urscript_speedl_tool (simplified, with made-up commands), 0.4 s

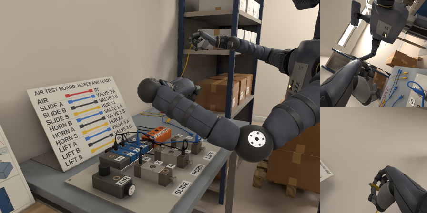R 156 6 1275, -85 52 13, -52 -85 -4, 0, tips 17 36 105, 19 56 107, 6 45 63, -10 42 56, -22 41 51. L 107 201 833, 25 65 71, -75 60 -28, 12, tips 18 -28 107, 17 -67 108, 6 -44 74, -10 -41 66, -21 -39 59. Base. Camera 1251, 0 25 97, 100 0 0

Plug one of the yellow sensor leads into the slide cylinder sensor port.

right: speedl(in_tool([-0.028, 0.132, -0.139, -0.29, 0.14, -0.34]), a=5)
right: rq_move(255)
right: set_thumb([0.000, 0.000, 0.000])
right: set_index([0.000, 0.000, 0.000])
right: set_middle([0.000, 0.000, 0.000])
right: set_ring([0.000, 0.000, 0.000])
right: set_little([0.000, 0.000, 0.000])
left: speedl(in_tool([0.036, -0.067, 0.020, 0.52, 0.17, 0.44]), a=5)
left: rq_move(222)
left: set_thumb([0.000, 0.000, 0.000])
left: set_index([0.000, 0.000, 0.000])
left: set_middle([0.000, 0.000, 0.000])
left: set_ring([0.000, 0.000, 0.000])
left: set_little([0.000, 0.000, 0.000])
set_base([0.000, 0.000, 0.000])
